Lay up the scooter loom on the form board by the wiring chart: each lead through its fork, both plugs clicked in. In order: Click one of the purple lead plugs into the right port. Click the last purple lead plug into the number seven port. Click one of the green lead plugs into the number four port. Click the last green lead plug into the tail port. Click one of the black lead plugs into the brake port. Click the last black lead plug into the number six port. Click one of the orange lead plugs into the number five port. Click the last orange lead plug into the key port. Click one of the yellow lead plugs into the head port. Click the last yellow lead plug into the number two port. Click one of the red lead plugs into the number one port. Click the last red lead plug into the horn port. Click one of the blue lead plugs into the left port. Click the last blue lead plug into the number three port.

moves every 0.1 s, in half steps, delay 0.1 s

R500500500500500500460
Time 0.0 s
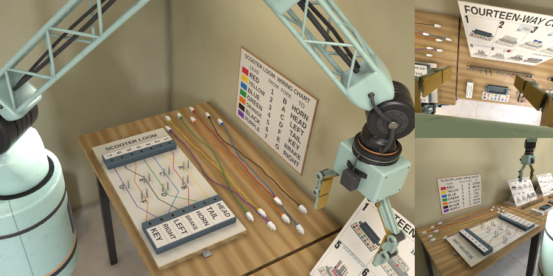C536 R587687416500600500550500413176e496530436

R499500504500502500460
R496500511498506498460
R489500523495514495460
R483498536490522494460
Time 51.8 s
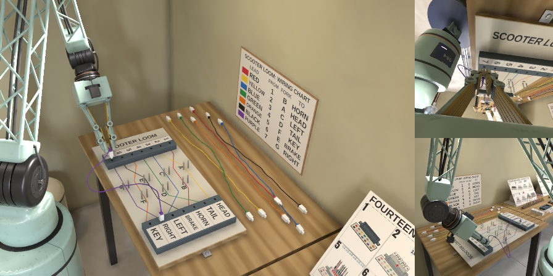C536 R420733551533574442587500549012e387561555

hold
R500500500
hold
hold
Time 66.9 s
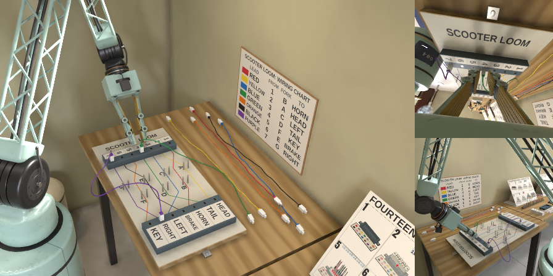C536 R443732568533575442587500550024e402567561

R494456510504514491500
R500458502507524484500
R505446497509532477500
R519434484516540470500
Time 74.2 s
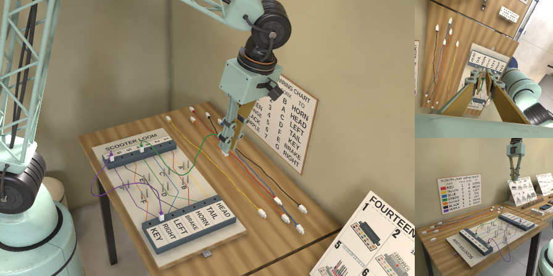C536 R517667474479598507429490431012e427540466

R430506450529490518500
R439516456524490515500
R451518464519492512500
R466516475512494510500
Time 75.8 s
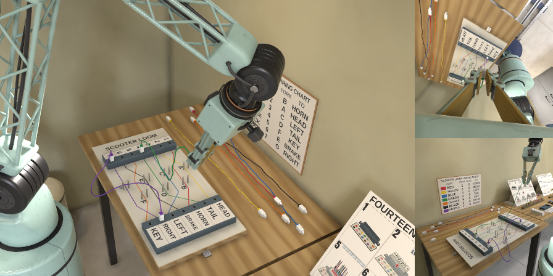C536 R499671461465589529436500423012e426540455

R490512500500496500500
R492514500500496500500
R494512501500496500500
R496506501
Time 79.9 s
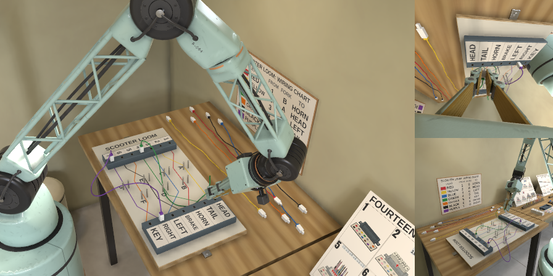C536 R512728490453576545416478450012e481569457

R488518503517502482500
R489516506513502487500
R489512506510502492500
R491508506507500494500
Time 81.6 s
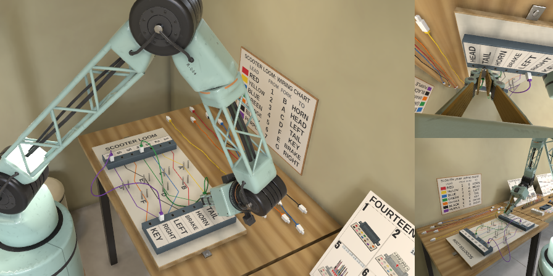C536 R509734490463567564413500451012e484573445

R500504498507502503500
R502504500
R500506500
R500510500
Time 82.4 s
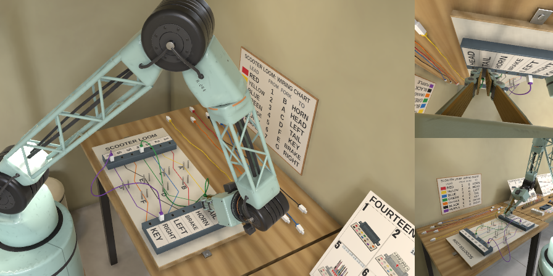C536 R509737490462562568413501451012e489578442

R500518502
R498514502
hold
hold
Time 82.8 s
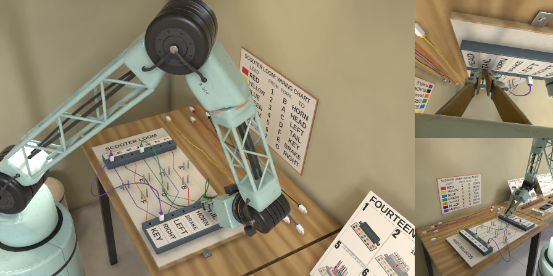C536 R509738490461562568413500450012e491580442

R498508502
R498502502498500498512
R498500502
hold
hold
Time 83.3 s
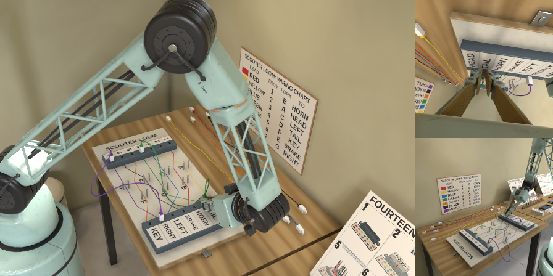C536 R509738490462563568413500450017e490579442

hold
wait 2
R500500500496500499500
R498498500491500496500
R498496502486500491500
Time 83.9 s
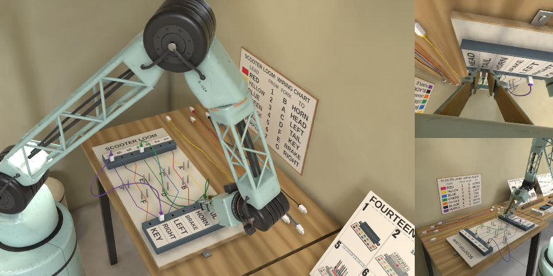C536 R509738490462563567413500450024e489578443

R498496502481500490500
R498494502484500491500
R498496502489500494500
hold
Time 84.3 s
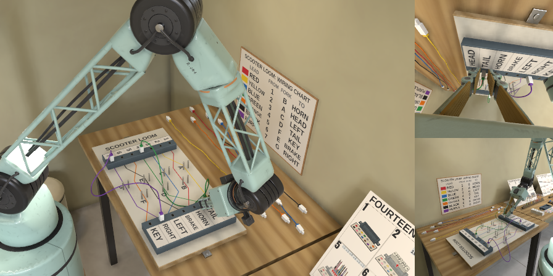C536 R509737491466572560413500451024e483572448

hold
hold
R500500500500500500476
hold
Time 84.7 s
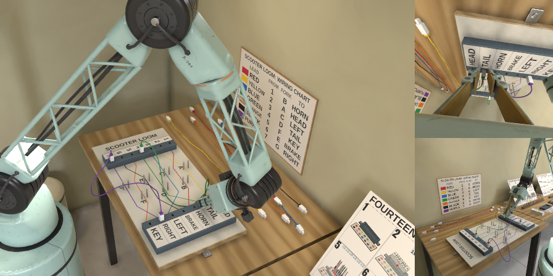C536 R509737491467574558413500451024e481570449

hold
hold
hold
hold
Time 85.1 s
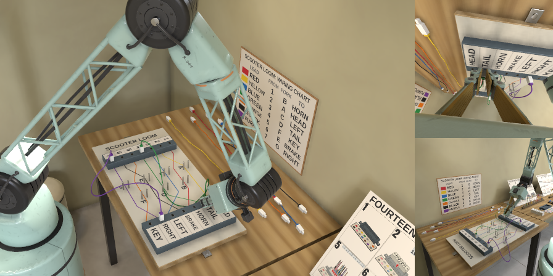C536 R509737491467574558413500451012e481570449

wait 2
R500504500
R500506500
R500510500
R500514500
hold
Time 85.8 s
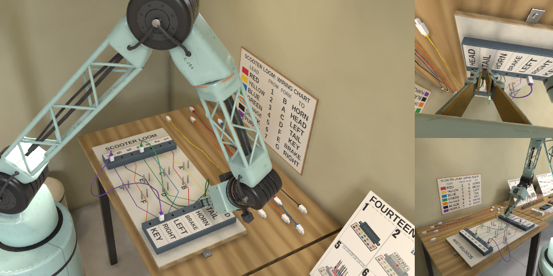C536 R509737491467574559413500451012e482571449

hold
R500506502
R500502502
R500500502
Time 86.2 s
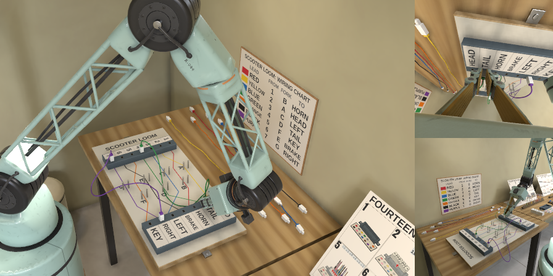C536 R509737491466573559413500451012e482571448

R500498500
R500498500
hold
hold
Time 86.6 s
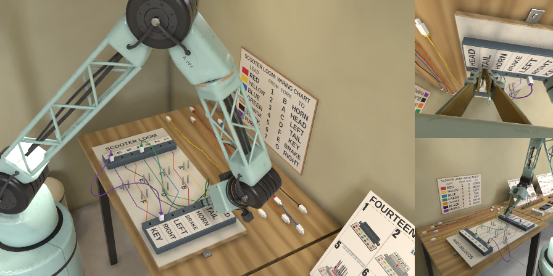C536 R509737491467574558413500451012e481570449

hold
hold
R500496500
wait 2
R500496500502500500512
hold
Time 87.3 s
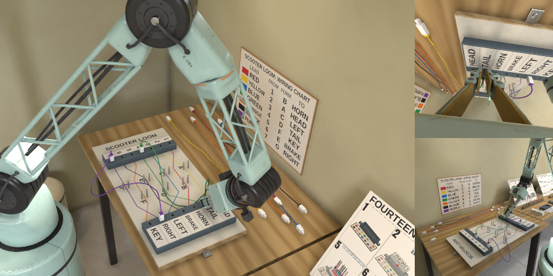C536 R509737491467575558413500451012e481570449

hold
hold
hold
hold
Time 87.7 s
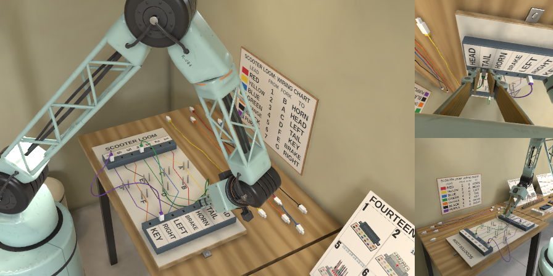C536 R509737491467574558413500451024e481570449

R503496495
R506486489
R509470484
R512454479
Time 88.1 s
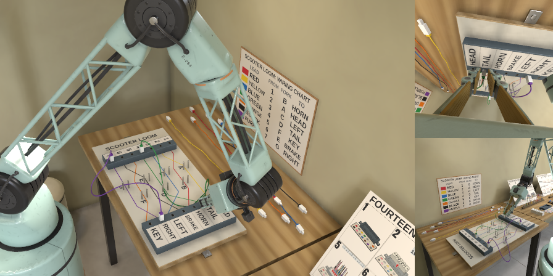C536 R509735490467574558413500451024e480569448

R512452481498500498500
R508462488495500497500
R502470498491500496500
R500470500488498492500
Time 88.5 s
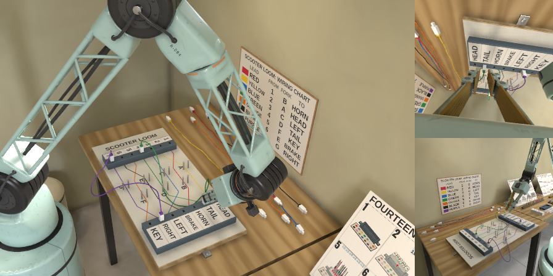C536 R511726486469576557413501451024e473564448

R503458503483498489500
R511446504479500486500
R524440507472498484500
R541448511469498480500
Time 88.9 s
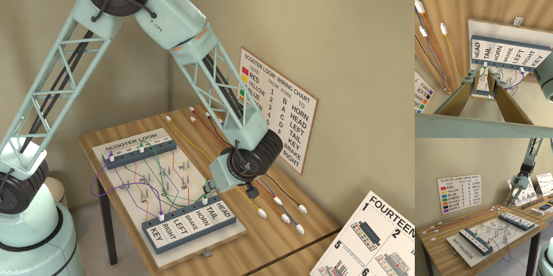C536 R512718486474584548413502451024e460555454

R563466517467498479500
R580484519467498479500
R593500524467498479500
R602510527468498476500
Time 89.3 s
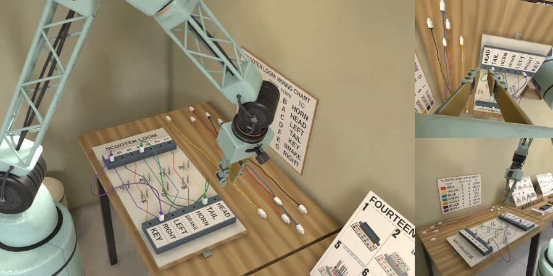C536 R524710489487595527414502449024e449549465

R604512526468500476500
R606512526466500475500
R604512526466498475500
R605514528466498475500
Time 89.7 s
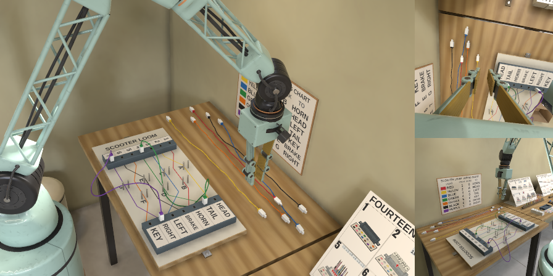C536 R546712494500600504415502447024e456552476

R600518525466498475500
R595526524466498475500
R584536520466498475503
R576546520463498473500
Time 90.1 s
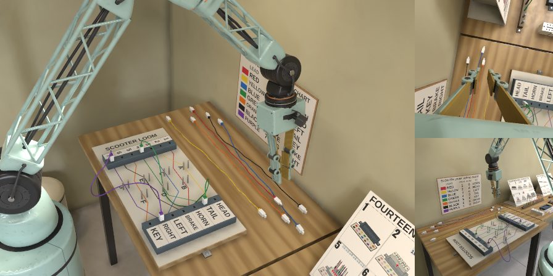C536 R567715500514597481416501446024e465560489

R564556519463498473500
R553566517464498475500
R542568513469498478500
R529564512473496481500
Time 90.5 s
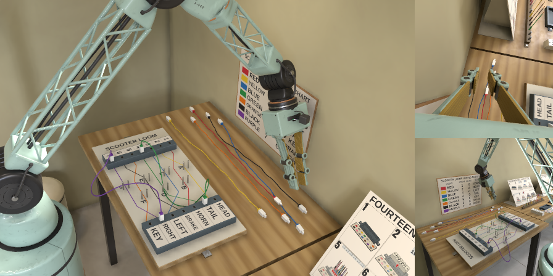C536 R580726503527587459417500445027e477572505

R516550507480496484500
R509536504485498489500
R504520501
hold
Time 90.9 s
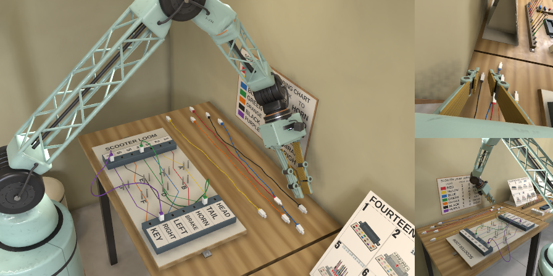C536 R585736505536577447417500444027e484583515

hold
hold
hold
hold
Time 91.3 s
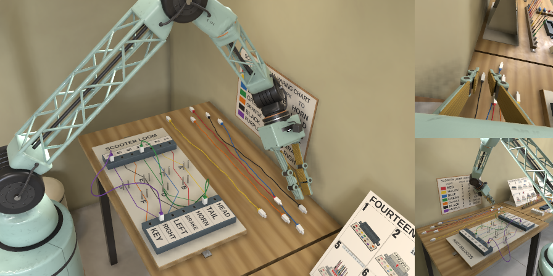C536 R585737505537576446417500444027e484584516

R500502500
R500502498
R500502498
hold
hold
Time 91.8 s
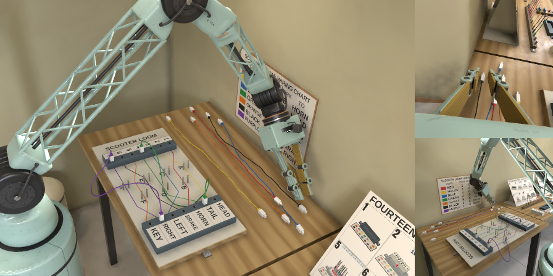C536 R585737505537576446417500444027e484584516

R500506500495500497500
R500512500493502495500
R498522502490502494500
R498526500486502493500
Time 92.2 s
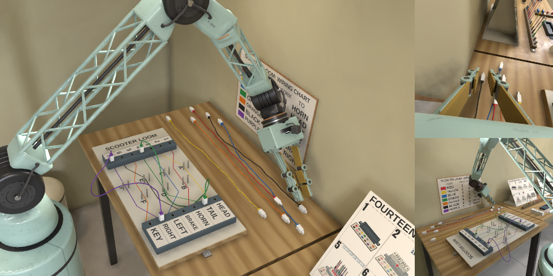C536 R585739505538574444417500444027e485585518

R498526502486502493500
R500522500488502492500
R500522498
R500528500
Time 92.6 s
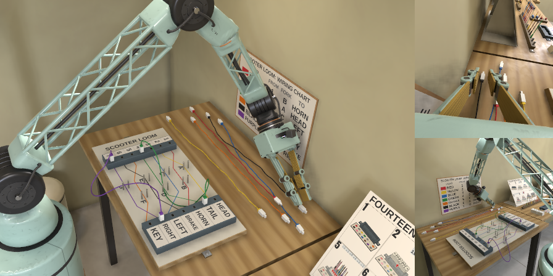C536 R585744505541567438416500445027e488592524

R498522500
R498516500
R500508500
hold
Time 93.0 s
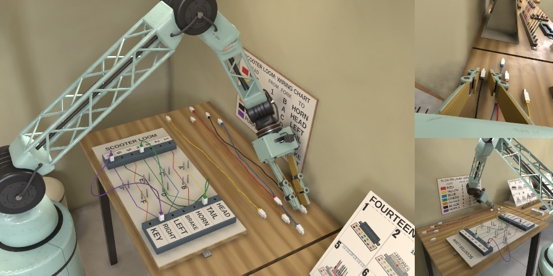C536 R584748505541566437416500446027e490596525

hold
R500500500500502500473
hold
R500502500500500500500
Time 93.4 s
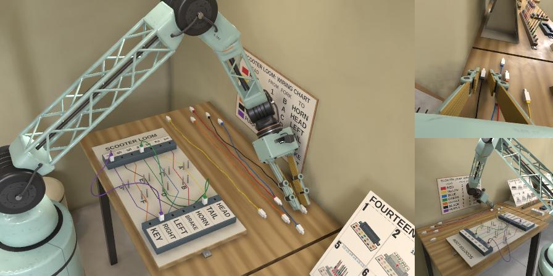C536 R585749505540566437416500446027e491596525

hold
R500500500
hold
R500498502
R498490502505500503500
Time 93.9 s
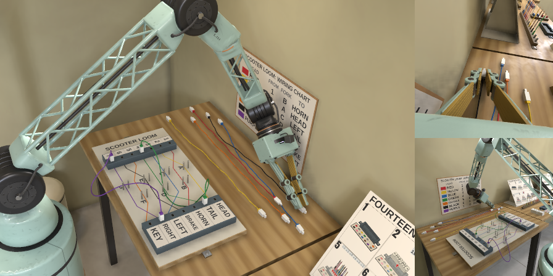C536 R585749505540566437416500446012e491596525

R495478505509500504500
R485460507518500508500
R475448508524500515500
R457440501531502520500
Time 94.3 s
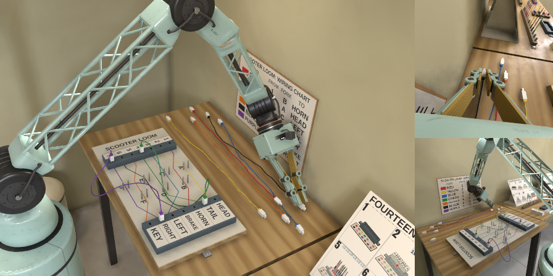C536 R583744506539571441416501446012e487590522

R442446496535502521500
R427450494537502520500
R423454492536502523500
R418456491536502525500
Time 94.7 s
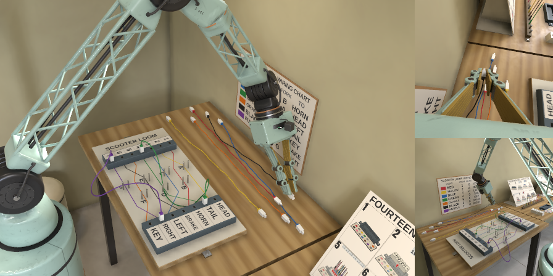C536 R572733506530586458416503446012e475572508

R418456489536502525500
R417458487536502525500
R417460487537502527500
R418466483537502527500
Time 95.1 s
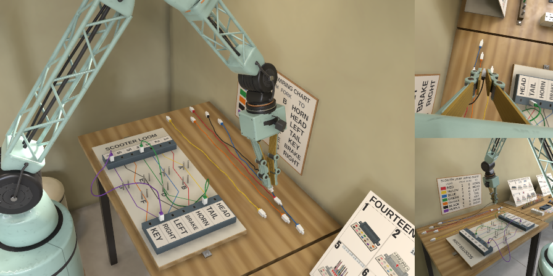C536 R555724504517596480415504447012e462559493

R420474479534502525500
R421480474534500525500
R418486471536500525500
R419492467536500525500
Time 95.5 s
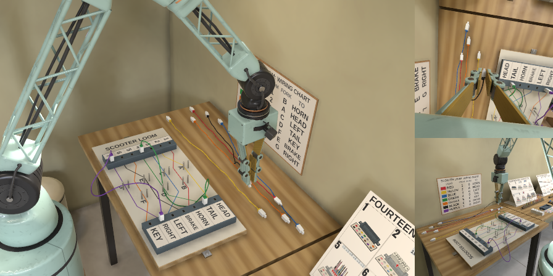C536 R538718500503600503414504448012e453551479

R420498462536500525500
R421506458535500527500
R420510454534500525500
R422512454532500526500
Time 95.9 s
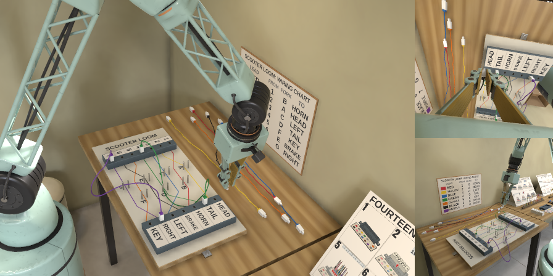C536 R521717492488595528414504450012e451549466

R422510454532500524500
R434512461530500524500
R448510470526498523500
R465510479520498518500
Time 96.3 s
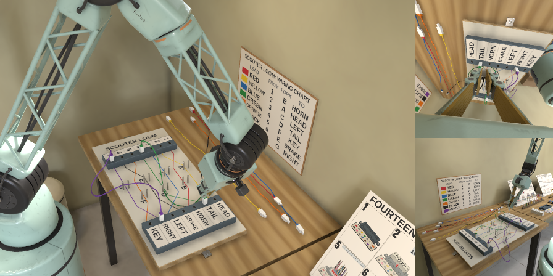C536 R505719483476584549413503451012e457553452

R472512486516498515500
R468528486510498508500
R464546487
R467554497
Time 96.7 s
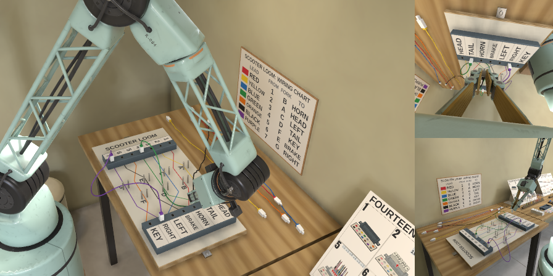C536 R498723479468575558413500451012e465559444

R475550508
R483532514
R491516514
R494504510
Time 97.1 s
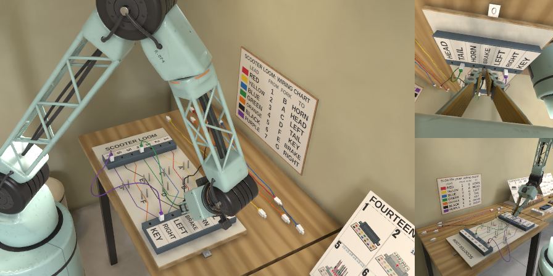C536 R493733480467574559413500450012e471563442

hold
hold
hold
R500506502
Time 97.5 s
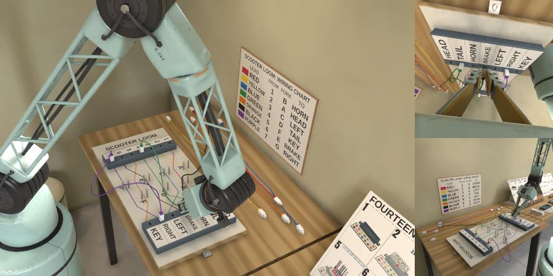C536 R492733481467575558413500450012e471563443

R500512502
R500514502
R500514500
R500514500498500500500
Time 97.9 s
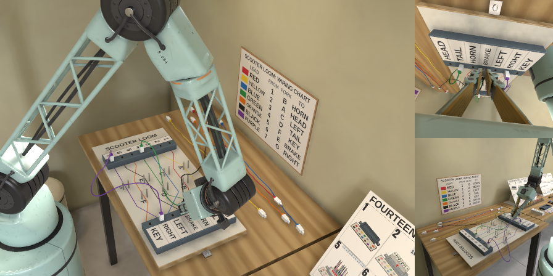C536 R492735482467575558413500450012e473564443

R500516500
R500516500
R500516500
R500514500
